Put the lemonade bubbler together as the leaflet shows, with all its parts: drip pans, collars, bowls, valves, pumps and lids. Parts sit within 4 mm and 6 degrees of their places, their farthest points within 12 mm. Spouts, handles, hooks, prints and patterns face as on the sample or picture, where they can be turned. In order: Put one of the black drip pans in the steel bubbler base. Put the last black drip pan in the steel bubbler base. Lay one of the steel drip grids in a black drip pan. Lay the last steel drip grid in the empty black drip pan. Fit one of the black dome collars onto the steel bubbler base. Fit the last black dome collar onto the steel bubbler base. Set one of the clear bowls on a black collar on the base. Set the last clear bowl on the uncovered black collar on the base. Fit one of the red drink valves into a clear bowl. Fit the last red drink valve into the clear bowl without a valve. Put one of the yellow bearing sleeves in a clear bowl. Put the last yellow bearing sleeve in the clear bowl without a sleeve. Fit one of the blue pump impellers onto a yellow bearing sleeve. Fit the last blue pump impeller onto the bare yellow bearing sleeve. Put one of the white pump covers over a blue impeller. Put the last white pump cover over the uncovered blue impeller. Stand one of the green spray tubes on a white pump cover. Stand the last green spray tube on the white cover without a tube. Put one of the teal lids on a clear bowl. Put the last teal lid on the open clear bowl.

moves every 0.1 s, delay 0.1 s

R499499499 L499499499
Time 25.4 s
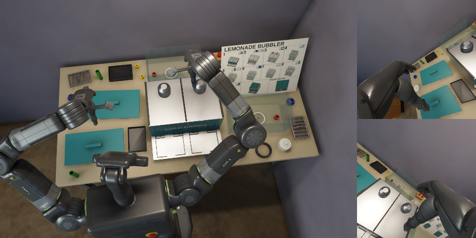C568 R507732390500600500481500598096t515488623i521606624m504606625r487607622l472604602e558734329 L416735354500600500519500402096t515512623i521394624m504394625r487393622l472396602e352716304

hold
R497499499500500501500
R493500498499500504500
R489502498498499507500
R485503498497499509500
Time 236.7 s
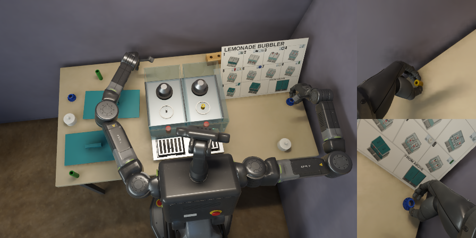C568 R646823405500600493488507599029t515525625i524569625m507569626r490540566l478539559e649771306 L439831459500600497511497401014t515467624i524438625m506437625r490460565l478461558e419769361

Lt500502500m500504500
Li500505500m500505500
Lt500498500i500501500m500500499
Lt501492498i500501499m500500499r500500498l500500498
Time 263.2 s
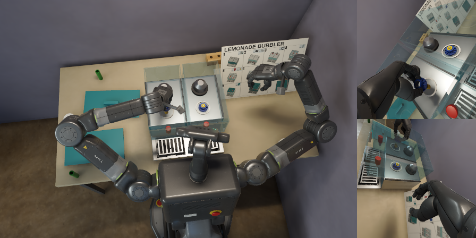C568 R579761389506600496413507548029t515525624i524569626m507569626r490540566l478539559e638763342 L482774375496600495468494405020t514472625i523436625m506437625r490458557l479459552e400734331

hold
Lt501492498m501504499
L498498499
hold
hold
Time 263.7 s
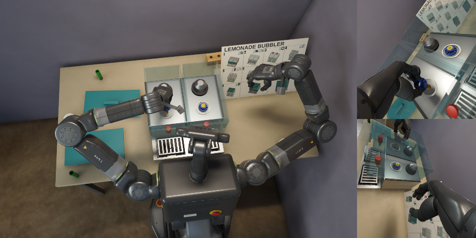C568 R579761389506600496413507548029t515525624i524569626m507569626r490540566l478539559e638763342 L481774375496600495468494405020t515471625i523436625m507436626r490458557l479459552e399734331

hold
L500503500497500501500
L500508502493500502500
L500513504488500504500
L500515505486500505500
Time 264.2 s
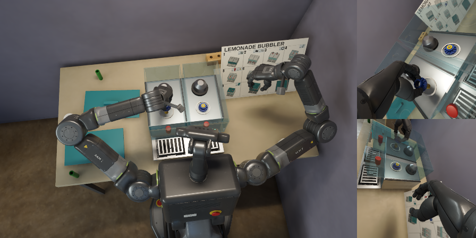C568 R579761389506600497413507548029t515525624i524569626m507569626r490540566l478539559e638763342 L481777375494599488469487406020t515471625i523436625m507436626r490458557l479459552e402734334

L501513505488501504500
L501509503492500503500
L499507500496500502500
L499506498
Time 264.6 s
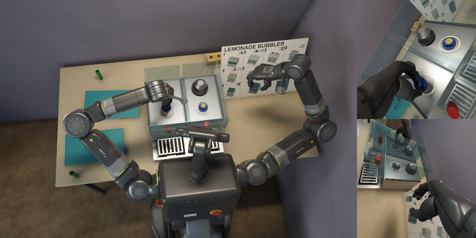C568 R579761389506600496413507548029t515525624i524569626m507569626r490540566l478539559e638763342 L482782377488595472470470410020t515471625i523436625m507436626r490458557l479459552e406735339

L498504497501500499500
L498501495503500499500
L498500494506500498500
L498500495509500497500
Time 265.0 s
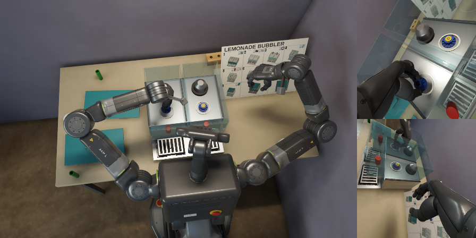C568 R579761389506600496413507548029t515525624i524569626m507569626r490540566l478539559e638763342 L481784376489596475469473409020t515471625i524436625m507436626r490458557l479459552e404736338

L498501496510500497500
L498501497509500497500e492500490
L499500498506500498500
hold
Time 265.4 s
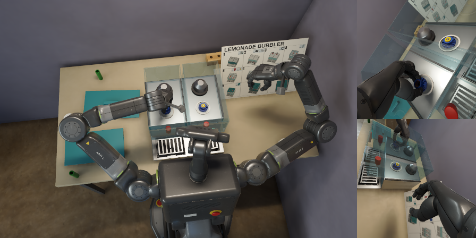C568 R579761389506600496413507548029t515525624i524569626m507569626r490540566l478539559e638763342 L481784375493599488468486406020t515471625i524436625m507436626r490458557l479459552e400736334

hold
Lt502493498m499505498
hold
L499502498501500499500
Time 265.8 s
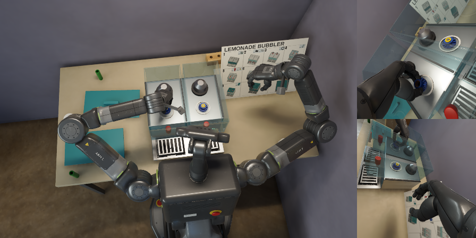C568 R579761389506600496413507548029t515525624i524569626m507569626r490540566l478539559e638763342 L481784375493599489468487406020t516471624i523436625m506437625r490458557l479459552e400736334

L499507498503500499500
L498510498504500499500
L499511498505500499500
L499508498504500499500
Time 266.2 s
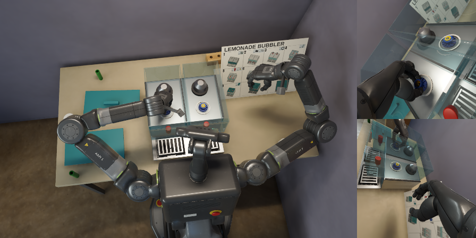C568 R579761389506600496413507548029t515525624i524569626m507569626r490540566l478539559e638763342 L481788375495600493468492406020t516471624i523436625m506437625r490458557l479459552e398738334

hold
L499500499t499492498
hold
hold
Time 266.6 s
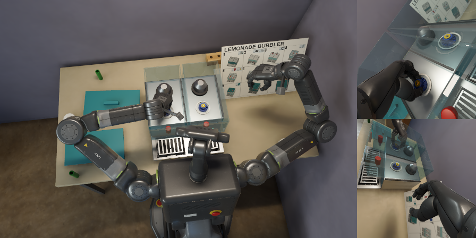C568 R579761389506600496413507548029t515525624i524569626m507569626r490540566l478539559e638763342 L481789375495600495468494405020t516471624i523436625m506437625r490458557l479459552e398739334

hold
L499498499t500495499i500502500m500503499
Lt500499500i500501500m500501500
Lt500501500i500499500m500499500
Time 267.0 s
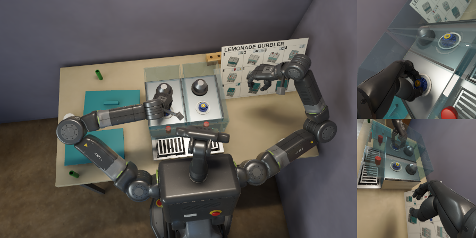C568 R579761389506600496413507548029t515525624i524569626m507569626r490540566l478539559e638763342 L481789375495600495468494405021t515472624i524435625m506437626r490458557l479459552e398739334

Lt500501500i500498500m500499500
Lt500502500i500498500m500498500
Lt500502500i500497500m500497500
Lt500502500i500498500
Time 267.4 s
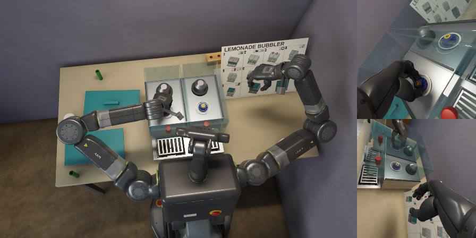C568 R579761389506600496413507548029t515525624i524569626m507569626r490540566l478539559e638763342 L481789375495600495468494405025t515474625i524433625m506434626r490458557l479459552e398739334

Lm500497500r500501504l500500502
Ll500501503
L500494498
L500486498r500500502l501503504
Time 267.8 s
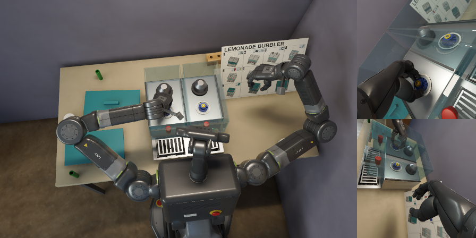C568 R579761389506600496413507548029t515525624i524569626m507569626r490540566l478539559e638763342 L481788375495600495468494405028t515475625i524432625m506431626r490459561l478460555e398739333

L497473499t500505500i500495500m500495500r500500502l501502503
L492459499t500510500i500489500m500490500l501501503
L487449499t500515500i500485500m500485500r500500502e497487484
L483446499t500514500i500486500m500486500r500500502l500500501e497488484
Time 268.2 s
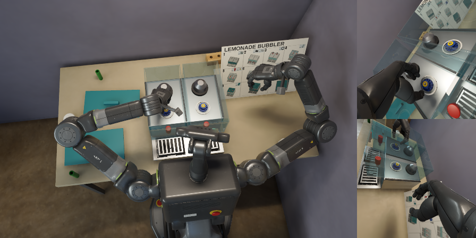C568 R579761389506600496413507548029t515525624i524569626m507569626r490540566l478539559e638763342 L478773375496600496468494405048t515484625i524421626m506421626r490459564l479462558e397735329

L477449500l500500501e495492484
L471454500499501499500r500501502e493497484
L462465500l500499501e487505482
L452481500500501500500e481515480
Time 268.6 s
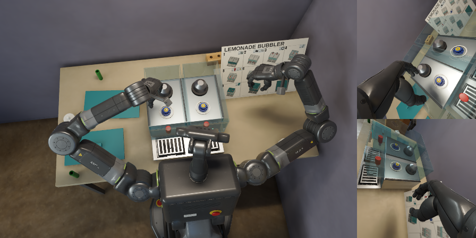C568 R579761389506600496413507548029t515525624i524569626m507569626r490540566l478539559e638763342 L464754376497600495467494406066t515494625i524413626m506413626r490460566l479461559e394733322

L445497500e476523476
L445512500500501500500
L449522500
L451528501500501500500
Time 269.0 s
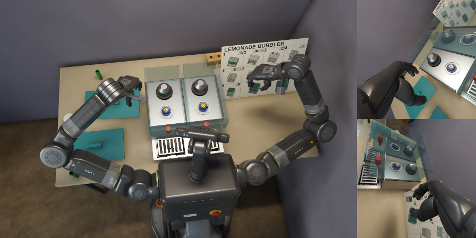C568 R579761389506600497413507548029t515525624i524569626m507569626r490540566l478539559e638763342 L444758376497600495466494406066t515494625i524413626m506412626r490460566l479461560e384745312

L452529501500501500500
L453529500
L453530500500501500500
L452530500
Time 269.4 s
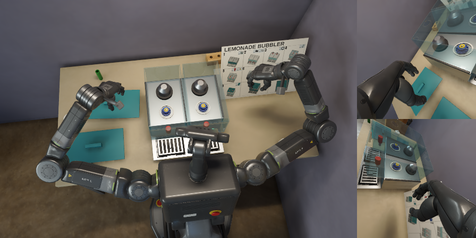C568 R579761389506600496413507548029t515525624i524569626m507569626r490540566l478539559e638763342 L421773377497600495464494407066t515494625i524413626m506412626r490460566l479461560e377758301

L452530500500501500500
L452529500
L453529500500501501500
L453529500
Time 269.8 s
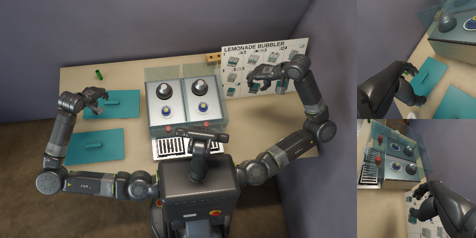C568 R579761389506600497413507548029t515525624i524569626m507569626r490540566l478539559e638763342 L401785378497600494463494407066t515494625i524413626m506412626r490460566l479461560e375767292

L453529501500501500500
L453530501500501500500
L453530500500501500500
L453529500500501500500
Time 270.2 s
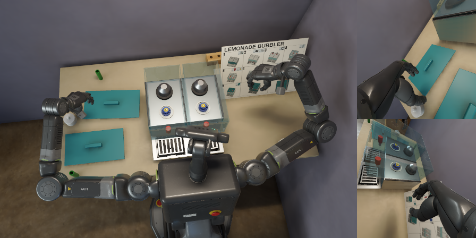C568 R579761389506600497413507548029t515525624i524569626m507569626r490540566l478539559e638763342 L381799379498600494462494408066t515494625i524413626m506412626r490460566l479461560e375771287

L453528500500501500500
L453529500
L456528501500501501500
L462525500e499497511
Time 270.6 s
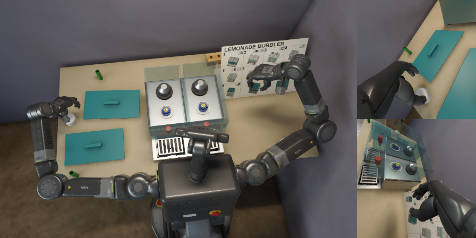C568 R579761389506600496413507548029t515525624i524569626m507569626r490540566l478539559e638763342 L361811380498600493460493408066t515494625i524413626m506412626r490460566l479461560e375772289

L474519500e499497509
L487513499e499499505
L497508500e499501503
Le500500501
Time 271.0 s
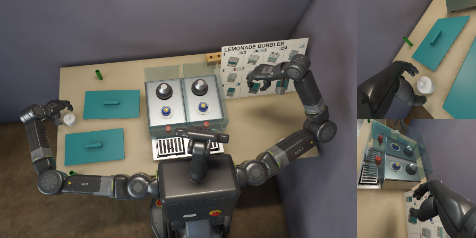C568 R579761389506600496413507548029t515525624i524569626m507569626r490540566l478539559e638763342 L356817380497600493460493409066t515494625i524413626m506412626r490460566l479461560e375771292

hold
L501498499
hold
hold
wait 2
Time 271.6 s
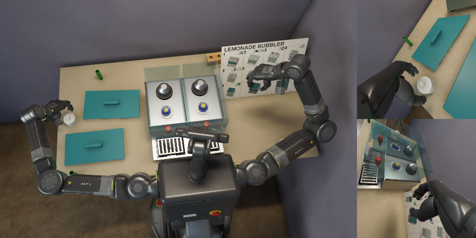C568 R579761389506600496413507548029t515525624i524569626m507569626r490540566l478539559e638763342 L356817380497600494460493408066t515494625i524413626m506412626r490460566l479461560e375771291

L502498499
hold
hold
hold
L501505500
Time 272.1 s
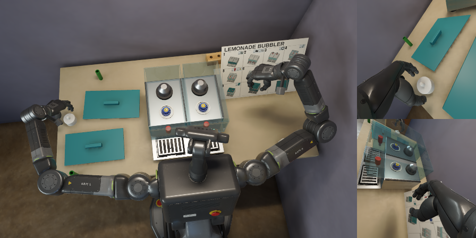C568 R579761389506600496413507548029t515525624i524569626m507569626r490540566l478539559e638763342 L356817380497600494460493408066t515494625i524413626m506412626r490460566l479461560e375771291

L501512499
L501522499
L501526499
L501523499
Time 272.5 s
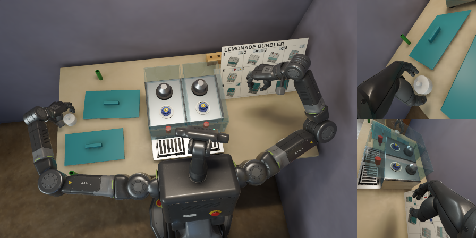C568 R579761389506600496413507548029t515525624i524569626m507569626r490540566l478539559e638763342 L357825380497600493460493409066t515494625i524413626m506412626r490460566l479461560e375772291

L501514499t500498500i500502500m500503500
L501507499t500497500i500501500m500502499
Lt500492500i500503500m500504499r500499498l500500498
L501500499t500499500i500501500m500501500r499500500l500501500
